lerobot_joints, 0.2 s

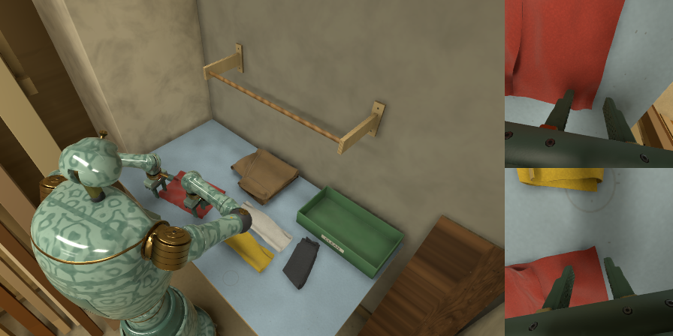R joints 64 18 -80 100 99 -116 31, 408 -36 31, 0 0 -100, -100 8 0, 44. L joints 69 45 -85 110 99 -102 2, 421 202 32, 0 2 -100, -100 7 0, 44. Torso joints 351. Base. Camera -230 -671 1158, 62 34 -70, 45 -89 -2
{"right_j1.pos": 64.5, "right_j2.pos": 18.2, "right_j3.pos": -79.9, "right_j4.pos": 99.7, "right_j5.pos": 98.5, "right_j6.pos": -115.5, "right_j7.pos": 30.6, "right_grip.pos": 40, "left_j1.pos": 69.5, "left_j2.pos": 45.4, "left_j3.pos": -84.6, "left_j4.pos": 109.6, "left_j5.pos": 98.8, "left_j6.pos": -101.5, "left_j7.pos": 2.2, "left_grip.pos": 40, "t1.pos": 350.6, "forward.pos": 0.0, "left.pos": 0.0, "turn_left.pos": 0.0}

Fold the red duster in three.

{"right_j1.pos": 63.7, "right_j2.pos": 18.3, "right_j3.pos": -80.0, "right_j4.pos": 99.3, "right_j5.pos": 97.3, "right_j6.pos": -114.8, "right_j7.pos": 29.8, "right_grip.pos": 40, "left_j1.pos": 68.7, "left_j2.pos": 45.0, "left_j3.pos": -84.6, "left_j4.pos": 108.6, "left_j5.pos": 97.8, "left_j6.pos": -100.8, "left_j7.pos": 1.4, "left_grip.pos": 40, "t1.pos": 350.6, "forward.pos": 0.0, "left.pos": 0.0, "turn_left.pos": 0.0}
